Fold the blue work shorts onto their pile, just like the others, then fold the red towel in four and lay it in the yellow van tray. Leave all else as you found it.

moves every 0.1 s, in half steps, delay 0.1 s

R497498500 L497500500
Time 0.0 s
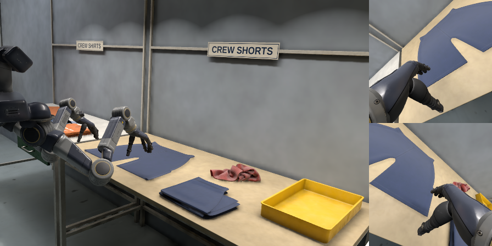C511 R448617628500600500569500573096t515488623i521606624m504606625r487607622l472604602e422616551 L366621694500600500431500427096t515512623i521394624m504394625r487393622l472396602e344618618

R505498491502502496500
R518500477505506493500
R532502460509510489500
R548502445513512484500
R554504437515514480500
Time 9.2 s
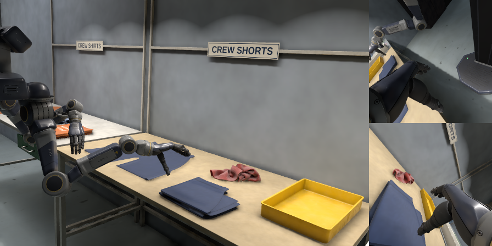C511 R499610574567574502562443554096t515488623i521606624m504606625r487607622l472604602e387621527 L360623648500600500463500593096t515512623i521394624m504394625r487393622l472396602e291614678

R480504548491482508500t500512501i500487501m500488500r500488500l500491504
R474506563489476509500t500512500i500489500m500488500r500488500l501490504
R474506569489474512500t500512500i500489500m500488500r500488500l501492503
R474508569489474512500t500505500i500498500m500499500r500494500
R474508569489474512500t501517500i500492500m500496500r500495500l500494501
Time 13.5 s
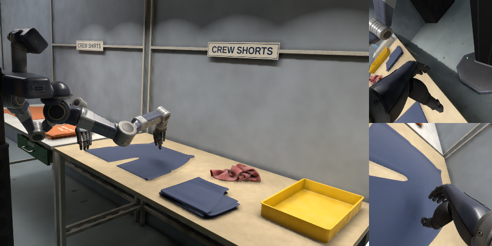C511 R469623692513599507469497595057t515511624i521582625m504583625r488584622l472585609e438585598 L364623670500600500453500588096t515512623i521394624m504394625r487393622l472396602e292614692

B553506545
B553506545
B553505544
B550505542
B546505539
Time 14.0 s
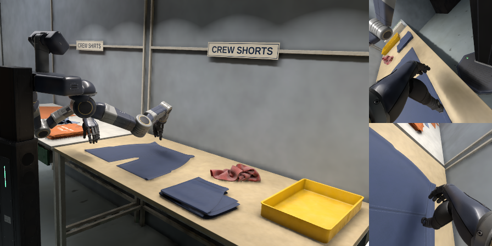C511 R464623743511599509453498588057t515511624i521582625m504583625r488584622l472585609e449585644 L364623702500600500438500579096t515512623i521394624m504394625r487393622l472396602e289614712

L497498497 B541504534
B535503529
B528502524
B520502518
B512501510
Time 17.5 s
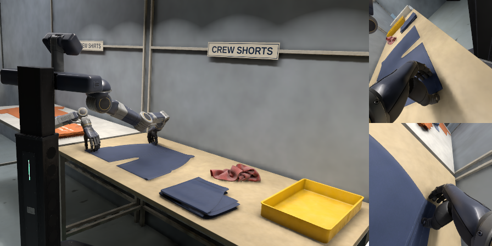C511 R453647786507599508436498577058t515510624i521582625m504583625r488584622l472585609e444591691 L358647728500600500428501569056t515489625i521418626m504417625r488417622l473414609e278622715

R500506497
R500506497 Li500498500
Rt501506500i500496500m500496500r500496500l500496500 Lt500496500i500504500m500504501r500504500l500504500
R500504497t500506500i500495500m500495500r500495500 Li500505500r500505500l500505500
Ri500495500m500495500r500495500l500496500 L499504498t500496500m500505500r500505500
Ri500495500m500495500r500495500l500496500 Lt500496500i500505500m500505500r500505500l500504500
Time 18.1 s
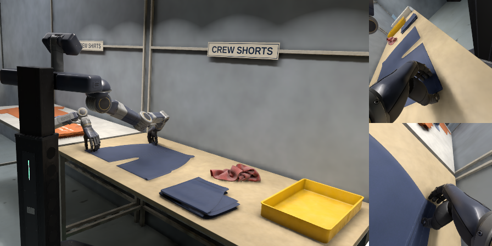C511 R453647786508599508437499577054t515511624i521579625m504580625r488581622l473582609e444590691 L358647728501600499428501569052t515486625i521420625m504419625r488420622l473418609e278622715

Rt500505500i500495500m500495500r500495500l500496500 Lt500496500i500505500m500505500r500505500l500505500
Ri500495500m500495500r500495500l500496500 Lt500496500i500505500m500505500r500505500
Rt500501500i500495500m500495500r500495500l500496500 Lt500496500i500505500m500505500r500505500l500505500
Ri500495500m500495500r500495500l500496500 Lt500495500i500505500m500505500r500505500l500505500
Ri500494500m500495500r500495500l500496500 Lt500495500i500506500m500505500r500505500l500505500
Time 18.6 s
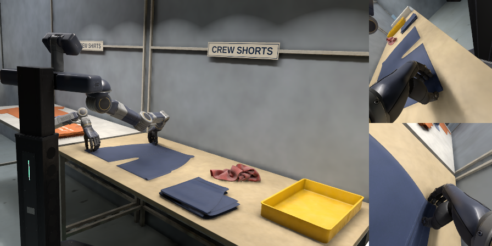C511 R453647785508599508437499577045t515512624i521572626m504573625r488573622l472576609e444590691 L358647728501600499428501569043t515481625i521424626m504423625r488427622l473424609e279622715

Ri500494500m500495500r500495500l500496500 Lt500495500m500505500r500505500l500505500
Ri500494500m500495500r500495500l500495500 Lt500495500i501506500m500505500r500505500l500505500
Ri500494500m500495500r500495500l500495500 Lt500495500i501506500m501505500r500505500l500505500
Ri500494500m500494500r500495500l500495500 Lt500495500i500506500m501505500r500505500l500505500
Ri500494500m500494500r500495500l500495500 Lt500494500i500507500m500505500r500505500l500505500
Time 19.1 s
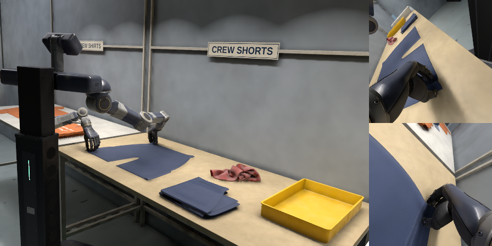C511 R453647786508599508437499577038t515511624i521564626m504565626r488566622l472569609e444590691 L358647728501600499428501569031t515474625i521429626m504428625r488435622l473433609e279622715

Ri500493500m500494500r500495500l500494500 Lt500495500i500508500m500506500r500505500l500505500
Ri500493499m500494499r500495500l500494500 Lt500494499i500503499m500506499r500505500l500505500
Ri500493499m500494499r500495500l500494500 Lt500494500m500506500r500505500l500505500
Ri500493499m500495499r500494500l500494500 Lm500505500r500505500l500505500
Rm500496500r500494500l500494500 Lt500496500m500505500r500505500l500505500
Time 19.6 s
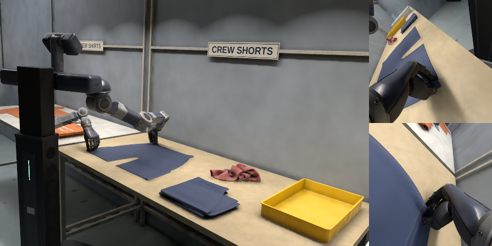C511 R453647786508599508437499577029t515511624i521554625m504556625r488558622l472560609e444590691 L358647728501600499428501569018t515466624i521432626m504435625r488442622l472440609e279622715

Ri500495499m500496500r500494500l501494500 Lt500494500m500501500r500506500l500505500
Ri500495499m500496500r500494500l501494500 L496504501501498502500r500506500l500506500
Rm500496500r500494500l500494500 Lt500494499r500506499l500506500
Rm500496500 Lt500492499r500506499
Rt501517499i499497499m500499499
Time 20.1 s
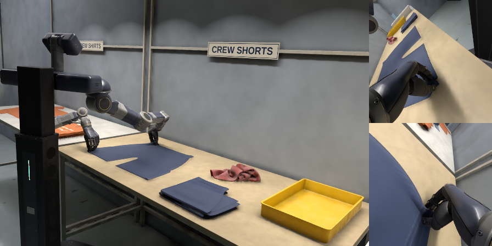C511 R453647786508599508437499577023t515511624i521548625m504550625r488549622l472551610e444590691 L358647728501600500427501569011t515461625i521433625m504437625r487448623l472449610e278623715

Rt502532494i498490495m500495497
Rt504544488i498483491m501492495 Lt500497499m500501500r501494499l500495500
Rt504538487i498483491m501490496 Lt502485493i500508498m500505498r501490499l500488500
R499502498500500500500t504533487 Lt504472486i500515496m500508497
Rt504533487m500491496 Lt505468481i500519494m501510496
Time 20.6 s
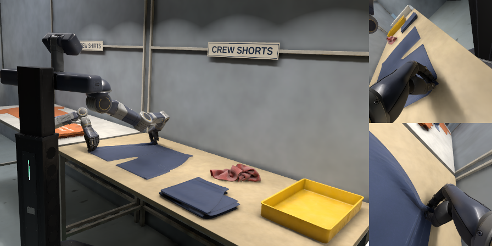C511 R453648786507599508437499577002t515528623i520545624m505546624r488547622l472549610e444591691 L358647728501600500427501569004t515454624i521434625m504437625r487445622l472446609e278623715

Rt504535485
Rt504536485 L497504500
hold
R497498497 L499496498
R499490496 L500484497
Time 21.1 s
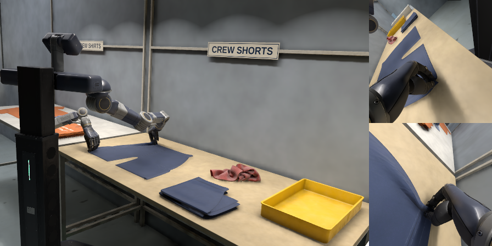C511 R453647786508599508437499577002t516529624i521545624m505546625r488547622l472549610e444590691 L358647728501600500427501568000t516450622i522434625m505438625r488440622l472439609e278623715

R502478496i497483491 L504466492
R505466493 L510448487e507480533
R505462491501498502500 L514440483501500502500
R508466488503498503500 L519440479503500503500
R508468488503498503500 L522446476503500503500
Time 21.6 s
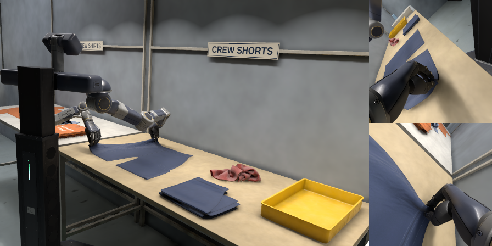C511 R454641784507599508436498577002t516529624i521545624m505546625r488547622l472549610e446589689 L361636726499600501427499569000t517450622i522434625m505438625r488440622l472439609e280619721

R508470488503498503500e514488491 L527450473503500503500
R510472487503498503500 L528452468503500503500
R513474487504498502500 L528454468504500502500
R510474487504498502500 L530454467504500502500
R510476487503498503500 L530454467503500503500
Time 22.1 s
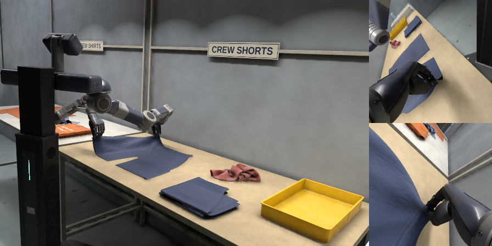C511 R457633782504599511435494576002t516529624i521545624m505546625r488547622l472549610e450588686 L368622718496600504427495568000t517450622i522434625m505439625r488440622l472439609e289612731

R510476487503498503500 L531456469503500503500
R510476487503500503500 L531458469
R508478488 L527462473501500502500
R507484489501498502500 L520470478
R502490493 L511482485
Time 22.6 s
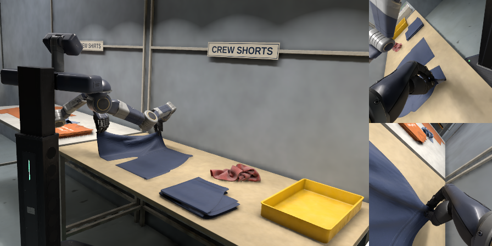C511 R460628779501599513434491575002t516529624i521545624m505546625r488547622l472549610e452587683 L377611710494600506428491568000t517450622i522434625m505439624r488440622l472439609e302604738

R497494497500500500500
L496498498
hold
hold
hold
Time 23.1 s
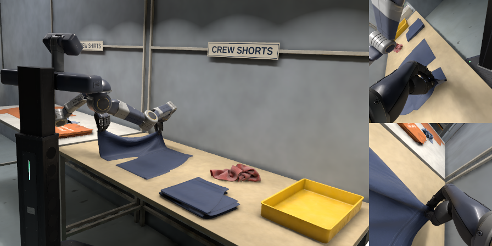C511 R460627778501599513434491575002t516529624i521545624m505546625r488547622l472549610e453587683 L378609709494600506428492568000t517450622i522434625m505439624r488440622l472439609e305602739

hold
R496498498
hold
hold
hold
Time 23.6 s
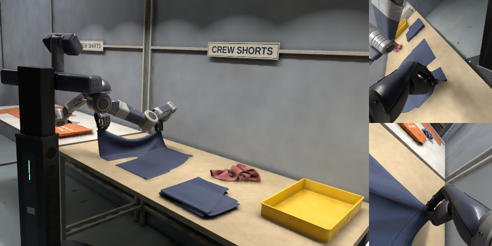C511 R460627778501599513434491575002t516529624i521545624m505546625r488547622l472549610e453587683 L378609709494600506428492568000t517450622i522434625m505439624r488440622l472439609e305602739

hold
hold
hold
hold
hold
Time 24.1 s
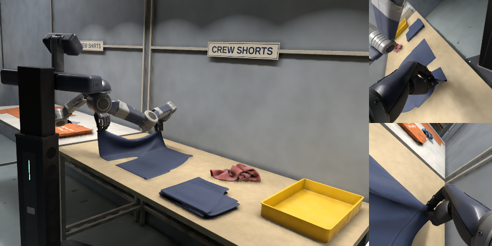C511 R460627778501599513434491575002t516529624i521545624m505546625r488547622l472549610e453587683 L378609709494600506428492568000t517450622i522434625m505439624r488440622l472439609e305602739

hold
hold
hold
B498496502
B494489504
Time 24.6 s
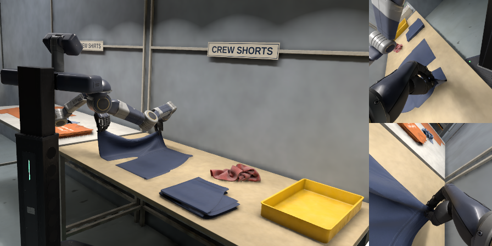C511 R460627778501599513434491575002t516529624i521545624m505546625r488547622l472549610e453587683 L378609709494600506428492568000t517450622i522434625m505439624r488440622l472439609e305602739

B490480508
B486472511
B482464514
B478458516
B475452519
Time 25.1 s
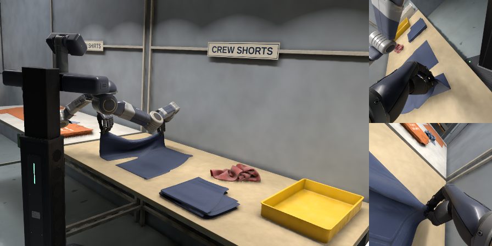C511 R466627772501599513431491572002t516529624i521545624m505546625r488547622l472549610e461587677 L386609699494600505425492566000t517450622i522434625m505439625r488440622l472439609e311602729

B473447521
B472444523
B471441523
B470439524
B469439524
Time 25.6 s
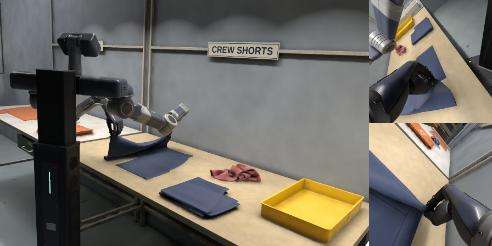C511 R479627758499599513425491566002t516529624i521546624m505546625r488547622l472549610e481587664 L406609679493600505420492559000t517450622i522434625m505439625r488440622l472439609e327602703

B470440524
B471442523
B473446522
B475451519
B478456517
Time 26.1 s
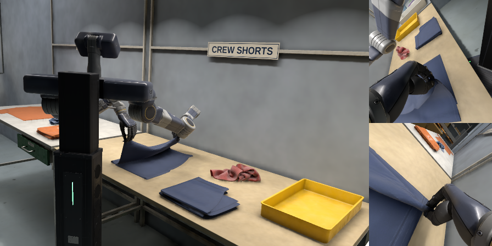C511 R494627745498599513420490559002t516529624i521546624m505546625r488547622l472549610e504587651 L428609660493600504415491552000t517450622i522434625m505438625r488440622l472439609e348602676

B481462515
B484470513
B488478509
B492486505
hold
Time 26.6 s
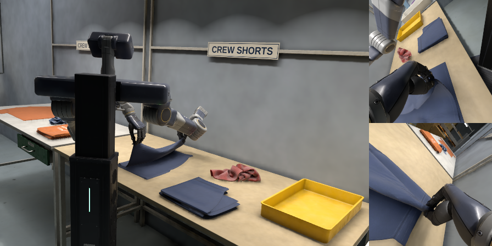C511 R503627738497599513417490555002t517529624i521546624m505546625r488547622l472549610e519587645 L441609651492600504413491548000t517450622i522434625m505438625r488440622l472439609e361602661

hold
hold
hold
hold
hold
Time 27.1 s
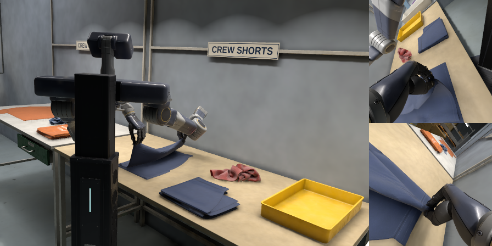C511 R502627739498599513417491555002t517529624i521546624m505546625r488547622l472549610e520587644 L440609651493600504412492547000t517450622i522434625m505438625r488440622l472439609e362602661

hold
hold
hold
hold
hold
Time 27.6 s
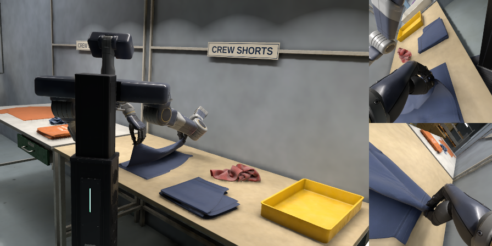C511 R503627738497599513417490555002t517529624i521546624m505546625r488547622l472549610e520587644 L441609650493600504412492548000t517450622i522434625m505438625r488440622l472439609e362602661

R501500494501500502500 L501508494503502503500
R501506494504502505500 L502518493505504506500
R502512493506504508500 L505528491509508511500
R505514493509504508500 L510534487513510513500
R506516492509504508500 L510536484513510513500
